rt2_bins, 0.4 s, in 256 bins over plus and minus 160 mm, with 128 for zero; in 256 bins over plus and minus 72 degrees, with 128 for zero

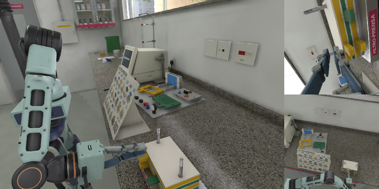R 358 -495 136, 97 13 -21, -21 3 -98, 13. Base. Camera 269 -865 498, 27 87 -41, 95 -32 -7

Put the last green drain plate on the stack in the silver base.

0 163 196 159 143 155 158 231 128 128 128
